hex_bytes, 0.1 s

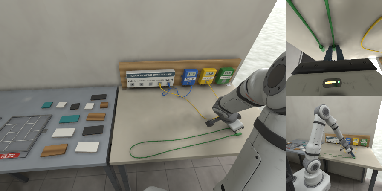R 468 542 392, 60 79 14, -22 0 98, 13. Base. Head 14 40. Camera 558, 0 64 77, 100 0 0

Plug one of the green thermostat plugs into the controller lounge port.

7E78167AB7F08017E9FFF800800800800800
